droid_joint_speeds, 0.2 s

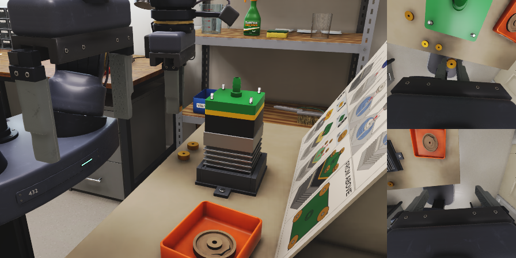R joints -16 18 -4 91 -19 76 13, 450 -190 177, -1 0 -100, 9 -100 0, 110. L joints -54 29 -32 99 -3 64 41, 411 50 127, 0 0 -100, 26 -97 0, 21. Torso joints 452. Camera 691 -430 301, -42 83 -37, 89 46 0

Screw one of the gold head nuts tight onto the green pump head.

[0.00, 0.00, 0.00, 0.00, 0.00, 0.00, 0.00, 0.00, -0.31, -0.04, -0.43, -0.28, 0.15, 0.39, 1.56, 1.00, 0.000]
